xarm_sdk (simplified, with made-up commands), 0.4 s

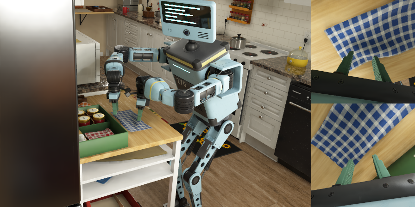R 526 -104 49, -6 4 -100, 57 82 -1, 46. L 438 28 50, 5 -4 -100, -58 -82 1, 47. Base. Camera 1272 1507 848, -49 -78 -39, -86 51 6
right.set_servo_cartesian([526.2, -103.7, 49.4, -179.6, -4.2, 145.4])
right.set_gripper_position(354)
left.set_servo_cartesian([438.5, 28.0, 50.2, 179.7, -4.0, -35.4])
left.set_gripper_position(360)
base.move(0.0, 0.0, 0.0)

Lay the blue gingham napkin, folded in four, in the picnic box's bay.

right.set_servo_cartesian([524.8, -76.4, 47.4, -179.8, -4.6, 160.5])
left.set_servo_cartesian([421.5, -0.1, 47.6, 179.4, -4.9, -20.2])
base.move(0.0, 0.1, 0.0)
